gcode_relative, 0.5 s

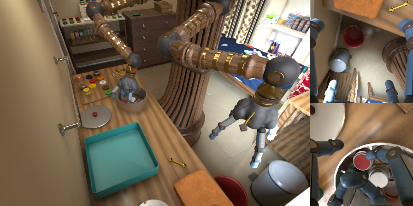R 609 -26 59, 30 -10 -95, -90 30 -32, 19, tips 0 -64 179, 29 -2 177, 0 -26 113, -34 0 178. L 557 675 283, 0 0 -100, 70 -71 0, 195, tips 0 110 179, 110 0 179, 0 -110 179, -110 0 179. Base. Camera 1065 709 798, -53 -52 -67, -71 71 1

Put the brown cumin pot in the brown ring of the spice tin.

T1 G91 G1 X10.8 Y-41.2 Z60.9 A0.1 B-0.2 C-6.3 S19.1
T1 M100 (index) 4.1 1.7 0.8
T1 M100 (ring) -1.2 0.0 0.5
